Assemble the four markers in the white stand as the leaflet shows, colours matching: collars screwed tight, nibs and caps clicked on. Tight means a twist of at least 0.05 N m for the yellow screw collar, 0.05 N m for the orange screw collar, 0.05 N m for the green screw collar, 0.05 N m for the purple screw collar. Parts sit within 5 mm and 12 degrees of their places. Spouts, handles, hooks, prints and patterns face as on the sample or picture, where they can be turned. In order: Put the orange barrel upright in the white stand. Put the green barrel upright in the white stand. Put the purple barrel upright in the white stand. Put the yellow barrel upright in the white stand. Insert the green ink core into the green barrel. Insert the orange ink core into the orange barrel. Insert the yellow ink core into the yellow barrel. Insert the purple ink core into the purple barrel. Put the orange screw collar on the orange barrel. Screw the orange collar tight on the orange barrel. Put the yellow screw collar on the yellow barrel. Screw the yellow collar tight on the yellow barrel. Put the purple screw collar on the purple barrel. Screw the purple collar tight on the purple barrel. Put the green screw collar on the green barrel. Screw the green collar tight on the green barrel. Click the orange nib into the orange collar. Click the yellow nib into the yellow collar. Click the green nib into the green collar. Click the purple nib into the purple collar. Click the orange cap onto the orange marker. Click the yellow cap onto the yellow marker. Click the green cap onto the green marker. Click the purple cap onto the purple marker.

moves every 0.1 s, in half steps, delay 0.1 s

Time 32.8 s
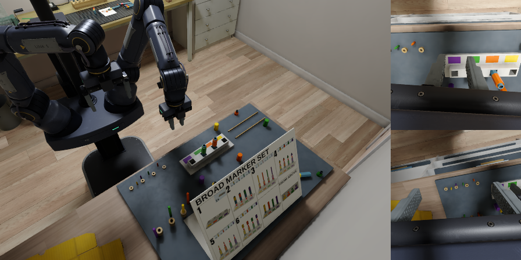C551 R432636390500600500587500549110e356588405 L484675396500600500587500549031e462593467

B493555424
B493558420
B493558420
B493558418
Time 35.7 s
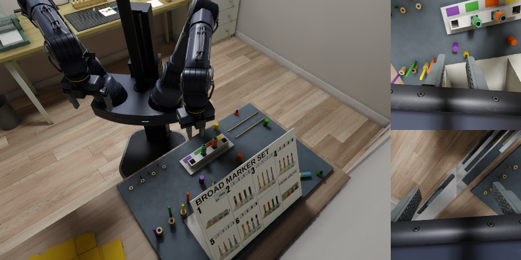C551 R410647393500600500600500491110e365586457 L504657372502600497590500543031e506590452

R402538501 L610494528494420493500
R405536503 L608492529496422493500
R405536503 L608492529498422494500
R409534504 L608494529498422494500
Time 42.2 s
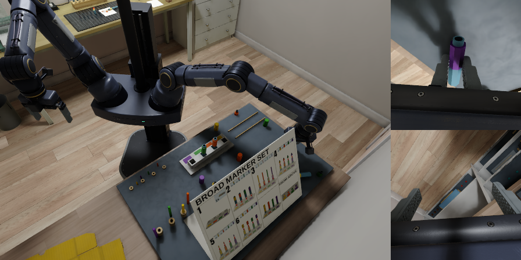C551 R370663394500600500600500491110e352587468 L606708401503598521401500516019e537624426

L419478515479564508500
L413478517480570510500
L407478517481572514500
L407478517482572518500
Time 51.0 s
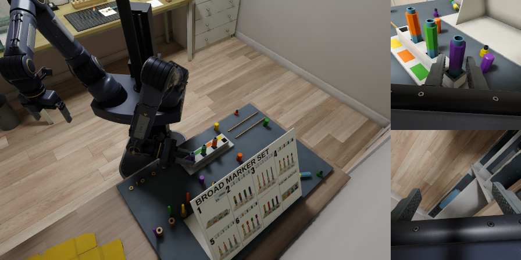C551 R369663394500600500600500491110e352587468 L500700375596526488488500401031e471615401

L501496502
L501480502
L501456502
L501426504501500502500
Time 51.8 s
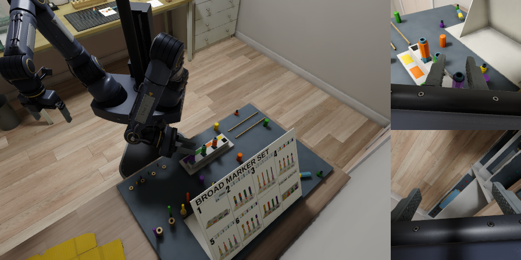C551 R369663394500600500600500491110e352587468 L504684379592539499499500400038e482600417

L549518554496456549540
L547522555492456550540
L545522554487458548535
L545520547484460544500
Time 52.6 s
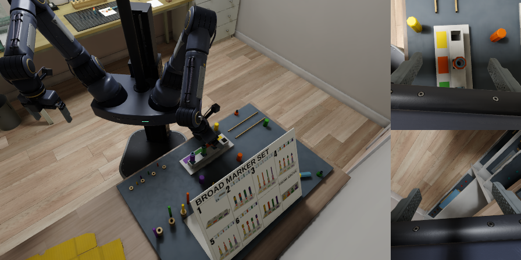C551 R369663394500600500600500491110e352587468 L524692396541587526554500416102e504592440

L573516506468458539500
L581514493464458535500
L587512483463458530500
L594512473462460526500
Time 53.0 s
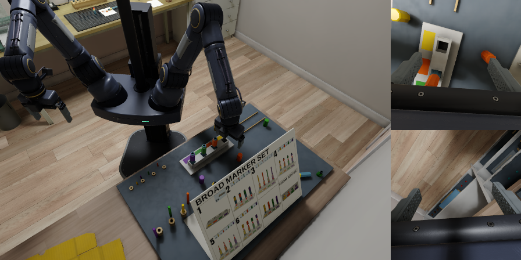C551 R369663394500600500600500491110e352587468 L540695395509599512577500436102e509592448

L598510465461462524500
L600508456462464519500
L599506452465468514500
L596506451464468513500
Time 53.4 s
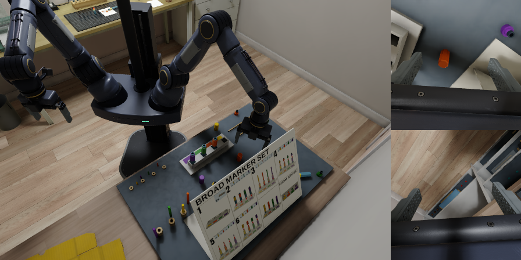C551 R370663394500600500600500491110e352587468 L563698386493598482592500462102e519599443

L599506448464468511500
L598504451463468509500
L599504448462468507500
L602504449462468505500
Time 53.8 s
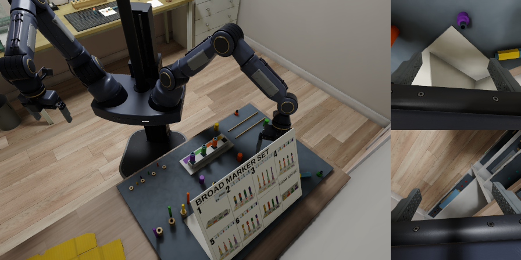C551 R370663394500600500600500491110e352587468 L585699375494589456599500485102e531609439

L599504448463470502500
L596504451463470501500
L593508454465472500500
L562518469475480499500
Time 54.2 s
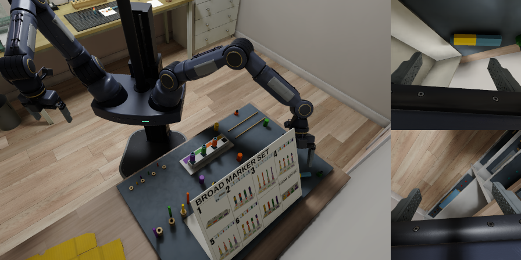C551 R370663394500600500600500491110e352587468 L606701365504575434600500506102e542622439

L532528480485488498500
L508522491
hold
L496500499
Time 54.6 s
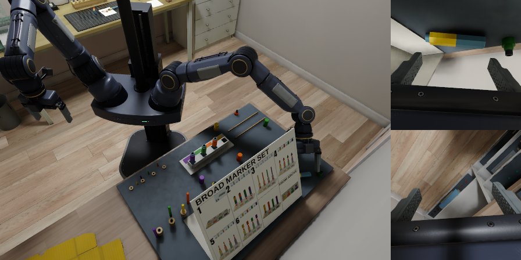C551 R370663394500600500600500491110e352587468 L611705362508571430599500512102e546628439

hold
hold
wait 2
L494496502
hold
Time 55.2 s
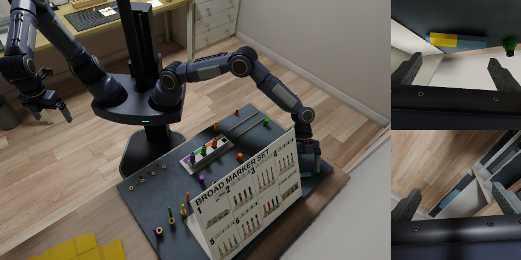C551 R370663394500600500600500491110e352587468 L611705362508571430599500512102e545628438

hold
hold
L499518502
L498536501
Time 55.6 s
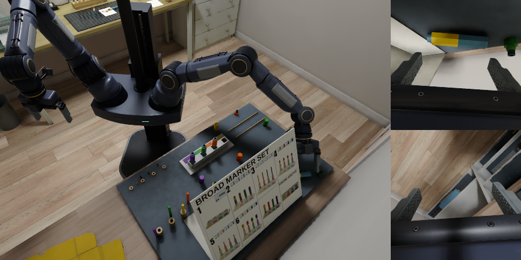C551 R370663394500600500600500491110e352587468 L610705362508571430599500511102e546628438

L498540501
L499530502500498500500
L497516503
hold
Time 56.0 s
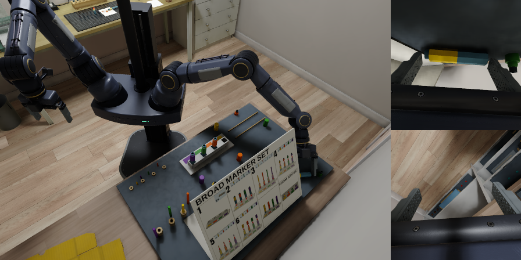C551 R370663394500600500600500491110e352587468 L610713362509571430599500512102e547631438

hold
L501498502500500500497
hold
L499498502
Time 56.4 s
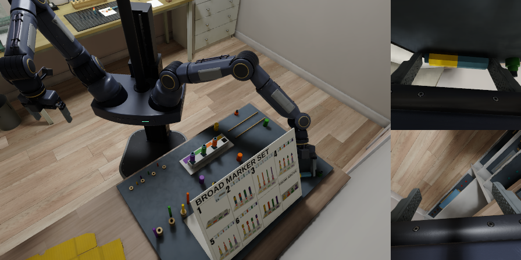C551 R370663394500600500600500491110e352587468 L610714362509571430599500512102e548632438

hold
hold
L498496501500500500497
hold
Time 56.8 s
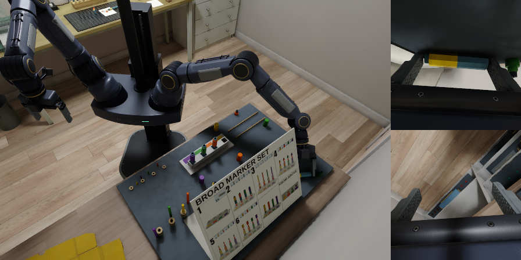C551 R370663394500600500600500491110e352587468 L610714362509571430599500512096e547632438

L499498502500500500497
L499498502
L499498502500500500497
hold
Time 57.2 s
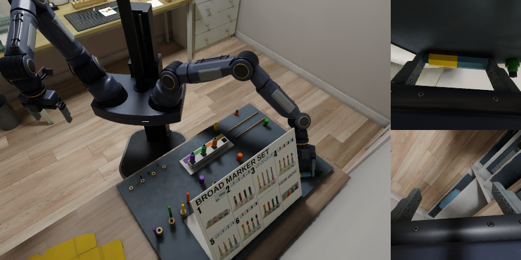C551 R370663394500600500600500491110e352587468 L610714362508571430599500512091e547632438

L499496502500500500497
hold
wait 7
L498476509
L500456521
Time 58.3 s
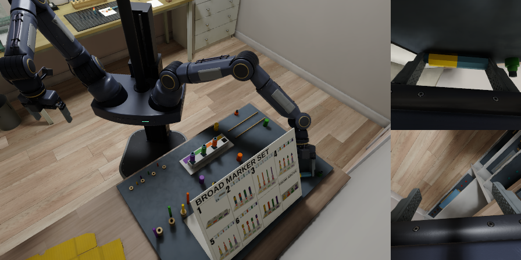C551 R370663394500600500600500491110e352587468 L610713362508571430599500512091e547631438

L506458555
L509478589499498498500
L511490607
L509496610498498501500
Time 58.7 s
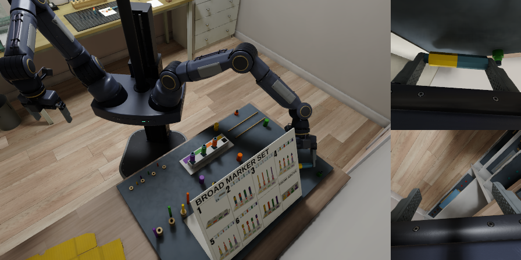C551 R370663394500600500600500491110e352587468 L612707375510571430599499513091e546624447

L508502606
L506510592500498500500
L505522561
L502532529
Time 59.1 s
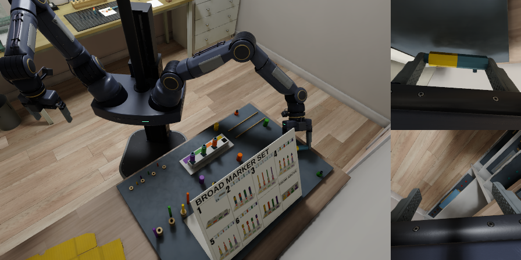C551 R370663394500600500600500491110e352587468 L614708396511571430599500515091e547622456

L498524509
hold
hold
hold
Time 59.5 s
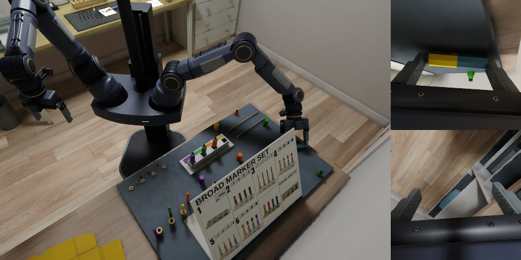C551 R370663394500600500600500491110e352587468 L614712397511571430599500515091e548624456

hold
L500502500
L498504501
L498506501
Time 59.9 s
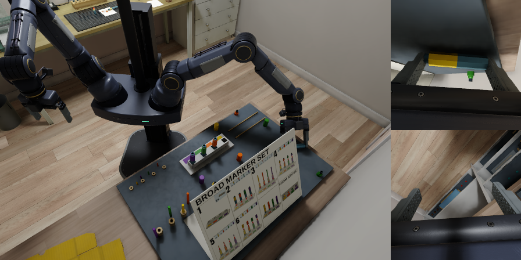C551 R370663394500600500600500491110e352587468 L615713397511571430599500515091e548624456

L498504501500498500500
L499502502
L499498502500500500500
hold
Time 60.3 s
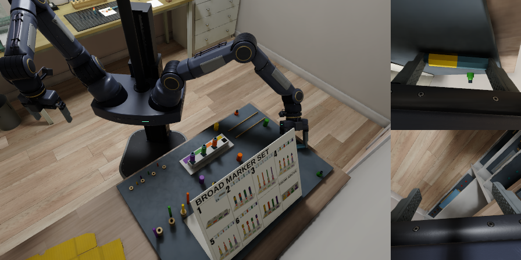C551 R370663394500600500600500491110e352587468 L614714397511571430599500515091e548624456

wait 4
L498498501500500500511
hold
hold
hold
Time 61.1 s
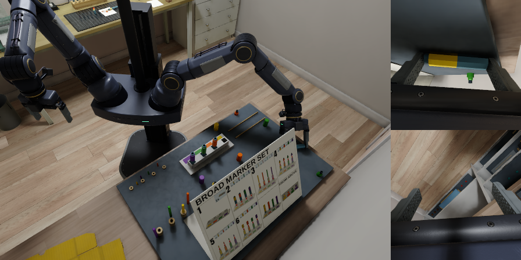C551 R370663394500600500600500491110e352587468 L615714397511571430599500515102e549624456

L499492502
L499472502
L499452502500494500497
L498442501504476501500
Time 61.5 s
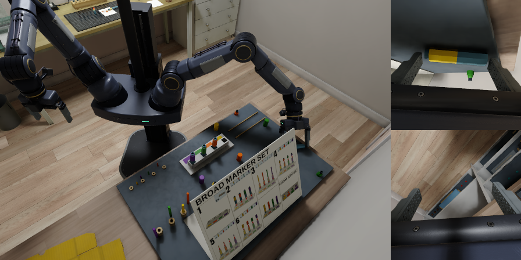C551 R370663394500600500600500491110e352587468 L615709397512571431599500517102e547621456

L498450499507456502500
L500468500509440504497
L501486502512432505500
L499496504510430505497
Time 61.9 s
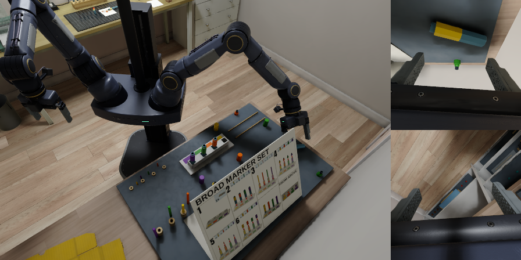C551 R370663394500600500600500491110e352587468 L615702397535576445584500554096e536610451

L497496505508434506500
L495496506507436508497
L495494504507438508500
L493496504505438509497
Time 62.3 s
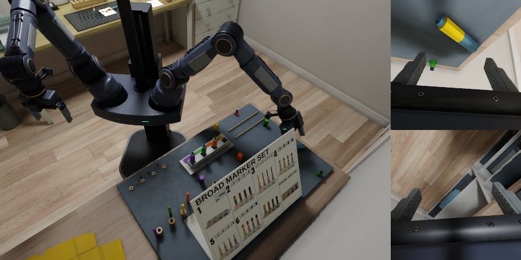C551 R370663394500600500600500491110e352587468 L614702398551581470551500586090e526607435

L493494504505436509500
L491494505503432510497
L490494503501432510500
L489502505501436510497
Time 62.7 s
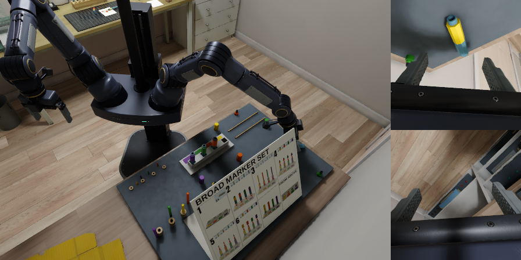C551 R370663393500600500600500491110e352587468 L613701398553584493513500599084e516611418

L491518505502454506500
L495528504501476504497
L499520502
L499506504498498501497
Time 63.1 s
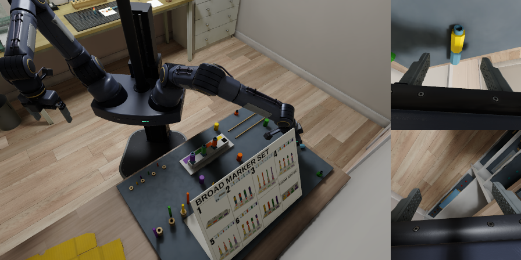C551 R370663394500600500600500491110e352587468 L612706399549587508485499599078e512623405

hold
L499498502500500500497
hold
L499498502500500500497
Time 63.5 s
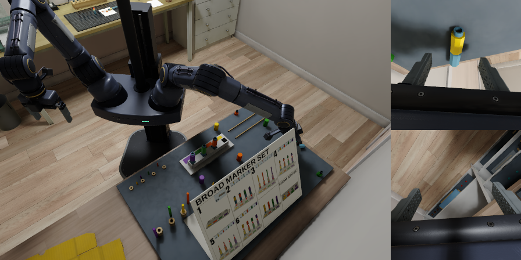C551 R370663394500600500600500491110e352587468 L612706399549587508485500599072e512623405

hold
L499498502500500500497
L498498501
L498498501500500500497
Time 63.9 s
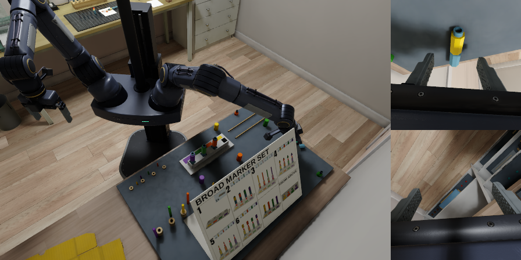C551 R370663394500600500600500491110e352587468 L612706399549587508485499599066e512623405

hold
L499498502499500498497
hold
L499496502500500500497
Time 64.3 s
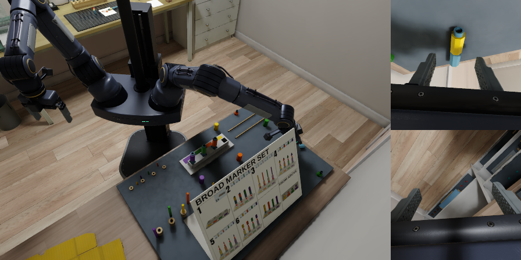C551 R370663394500600500600500491110e352587468 L612706399550586508485500599060e512623405

hold
L499498502500500500497
hold
L499498502500500500497
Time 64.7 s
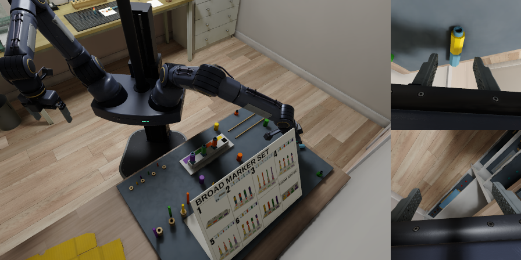C551 R370663394500600500600500491110e352587468 L612706399549587508485499599054e512623405

L498508501
L496526501500502500497
L496536501
L498534501498500501497
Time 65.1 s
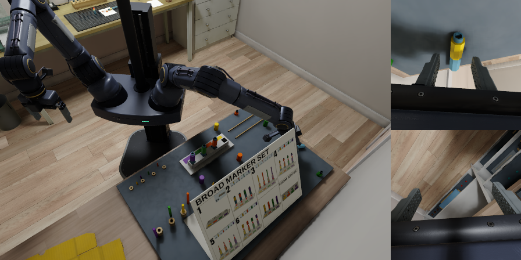C551 R370663394500600500600500491110e352587468 L611710399549587508485499599048e513625404

L498522501
L499508502500500500497
hold
L499496502500500500497
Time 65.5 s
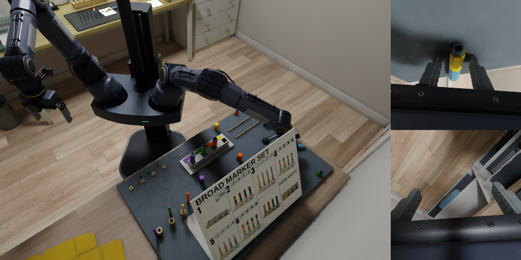C551 R370663394500600500600500491110e352587468 L611714399549587508485499599042e514626403

L498498501
L498498501499500498497
hold
L499498502500500500497
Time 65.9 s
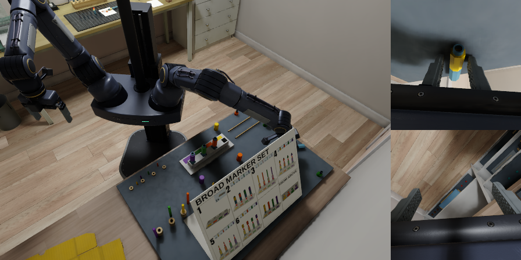C551 R370663394500600500600500491110e352587468 L611714398550586508485500599036e514626403

hold
L499498502500500500497
hold
L499496502500500500497
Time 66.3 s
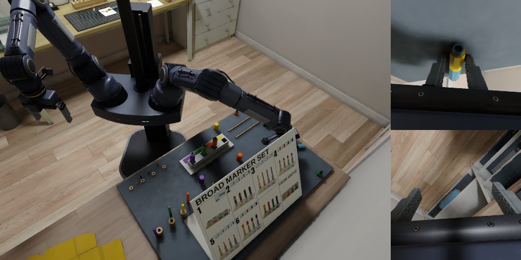C551 R370663394500600500600500491110e352587468 L611714398549587508485499599030e514626403

hold
L499498502500500500497
hold
L498498501498500501497
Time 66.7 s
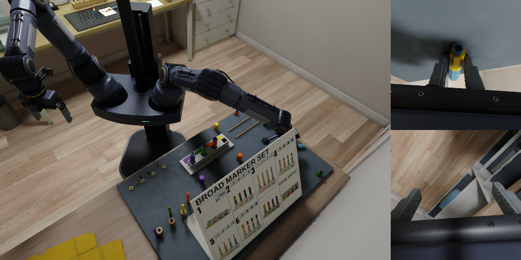C551 R370663394500600500600500491110e352587468 L611714399549587508485499599024e514626403

hold
L499498502500500500497
L499498502
L499498502500500500497
hold
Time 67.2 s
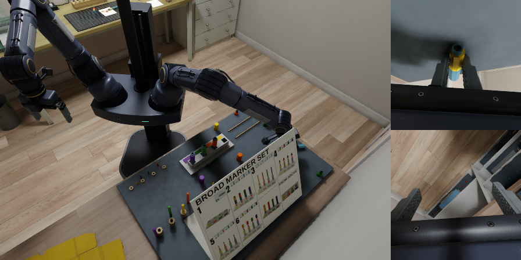C551 R370663394500600500600500491110e352587468 L611713398549587507485500599019e514626403

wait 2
L492476502501498502500
L482454503498498509500
L454448505495492524500
L424456510491486540500
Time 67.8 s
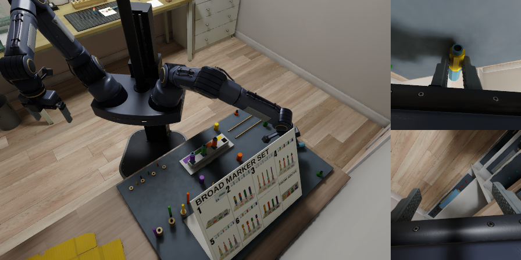C551 R370663393500600500600500491110e352587468 L609708399545589507484500599019e512621406

L405462509488482551500
L398466509485482556500
L398468507485482554500
L398466507483480555500
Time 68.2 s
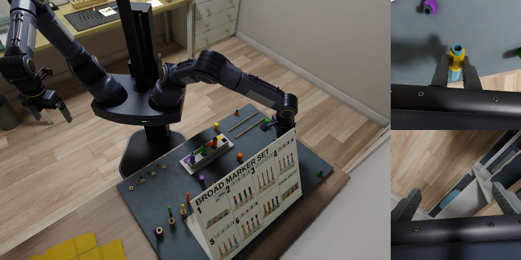C551 R370663394500600500600500491110e352587468 L589701400510600503472500596019e513611415

L397464505480480554500
L397462505476482555500
L397460505476482555500
L401460504476482553500
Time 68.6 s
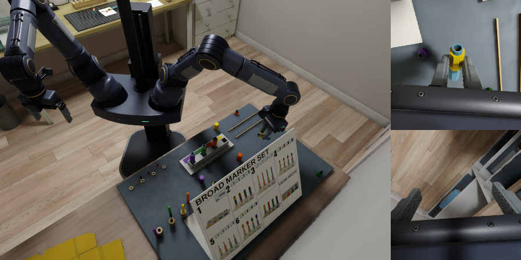C551 R370663394500600500600500491110e352587468 L569693401473595487459500591019e515605425

L399458503473480552500e503478539
L401456502471480550500
L402456501469482551500
L407462504468482549500
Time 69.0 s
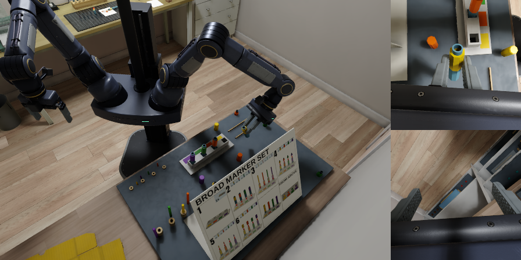C551 R370663394500600500600500491110e352587468 L549685402444576465447500585019e515600434

L422486504472484539500
L440514503477488530500
L467534501487494518500
L486536502
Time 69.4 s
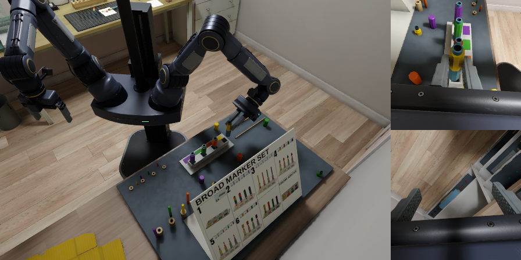C551 R369663394500600500600500491110e352587468 L535683402433553448439500579019e516600436

L495524504
hold
hold
hold
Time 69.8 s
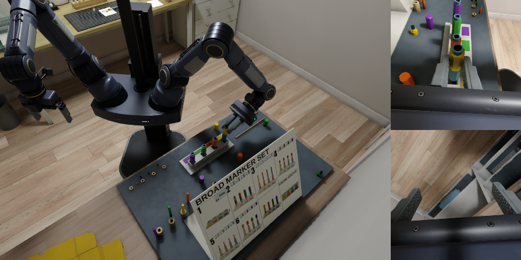C551 R370663394500600500600500491110e352587468 L533689402431550447439500579019e519603433

hold
L501502502
L501504502
L501506502499498498500
L499506504
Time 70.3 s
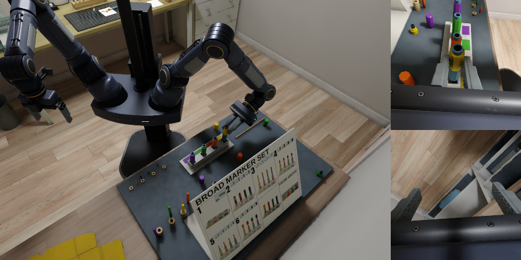C551 R370663394500600500600500491110e352587468 L533689402431550447439500579019e520604432

L499506504
L499506502
L499506502
L499504502
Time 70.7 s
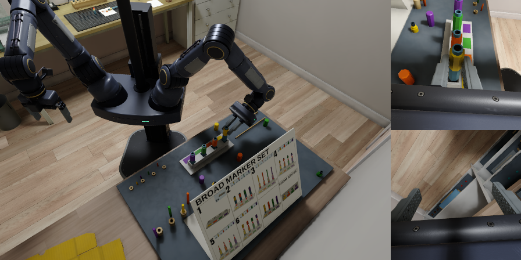C551 R370663394500600500600500491110e352587468 L533691402432550446438500579019e520604432

L499506502
L499508502
L499498502
hold
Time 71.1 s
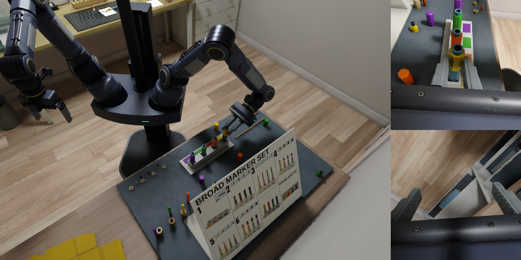C551 R369663394500600500600500491110e352587468 L534691402432550446438501578019e521605432

hold
hold
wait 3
L499494502
L499492502
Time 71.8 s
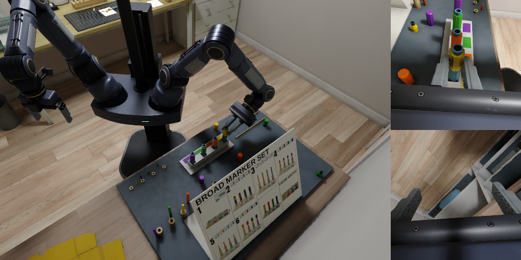C551 R370663393500600500600500491110e352587468 L533691402432550446438500578019e520604432

hold
L499496502
hold
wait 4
L500502500
